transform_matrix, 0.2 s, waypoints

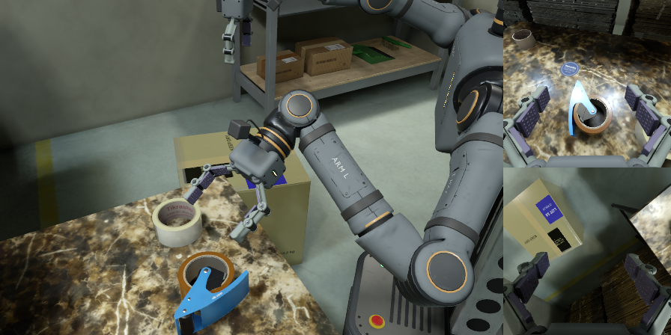R 611 24 254, 0 0 -100, 0 100 0, 106. L 486 510 183, 41 76 -50, 88 -48 0, 106. Camera 267 949 651, 26 -76 -60, -95 -32 0
right matrix: -1.000 -0.001 -0.003 0.611 -0.001 1.000 -0.002 0.024 0.003 -0.002 -1.000 0.254; gripper: 0.106
left matrix: 0.242 0.878 0.413 0.486 0.438 -0.478 0.761 0.510 0.866 -0.003 -0.501 0.183; gripper: 0.106

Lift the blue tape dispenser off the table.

right matrix: -1.000 -0.001 -0.001 0.610 -0.001 1.000 -0.001 0.024 0.001 -0.001 -1.000 0.254
left matrix: 0.211 0.910 0.358 0.470 0.455 -0.416 0.788 0.498 0.865 -0.003 -0.502 0.135
